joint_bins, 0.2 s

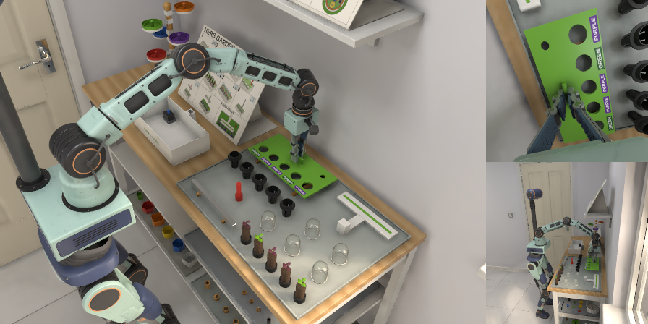R joints -3 64 -31 58 31 66 65, 672 -124 59, 0 1 -100, -100 0 0, 7. Torso joints 409. Base. Camera -151 -935 1058, 44 60 -67, 80 -60 0

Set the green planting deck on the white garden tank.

124 116 124 131 123 136 130 0 128 128 128 128
